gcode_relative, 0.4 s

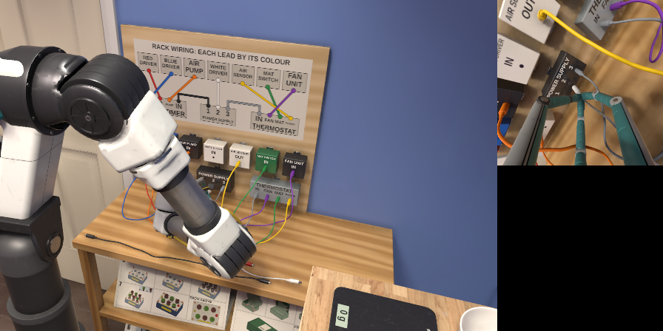R 619 -200 832, 85 -12 -51, -51 7 -86, 0, tips 0 0 199, 5 5 201, -5 5 201. Base. Camera -521 -507 1629, 86 12 -50, 17 -99 4

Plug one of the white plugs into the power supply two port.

G91 G1 X3.2 Y-1.1 Z0.9 A0.1 B1.1 C0.5 S61.4
